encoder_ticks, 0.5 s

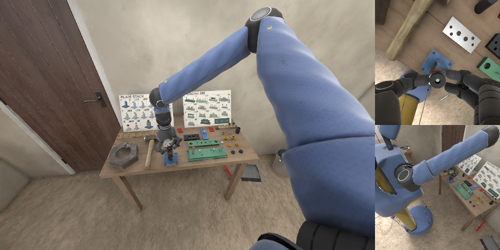R joints 115 18 -126 115 -58 10 -113, 667 -41 902, 1 -4 -100, 41 -91 4, 31, tips 0 -28 159, 15 26 160, -15 26 160. Torso joints 671. Base. Head -14 38. Camera 141 -25 1499, 76 -19 -62, -24 -97 0
3358,2255,618,3352,1386,2164,765,31,0,-28,159,15,26,160,-15,26,160,671,0,0,2048,1889,2481

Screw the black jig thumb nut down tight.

3391,2241,572,3367,1448,2158,271,31,0,-28,158,15,26,160,-15,26,160,671,0,0,2048,1890,2481
